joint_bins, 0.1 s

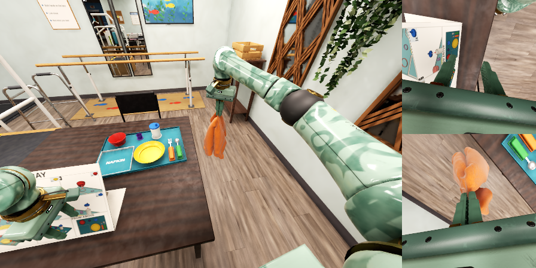R joints 93 28 -70 55 125 -131 -66, 608 -269 361, -1 0 -100, 65 76 0, 2. L joints 72 68 -80 121 108 -102 162, 384 311 216, 0 0 -100, -98 22 0, 46. Torso joints 376. Base. Head -18 40. Camera 134 -26 677, 73 -24 -64, -31 -95 0

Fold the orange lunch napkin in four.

127 133 126 145 134 127 137 10 128 128 128 128 128 128 128 107 128 128 128 128 128 128
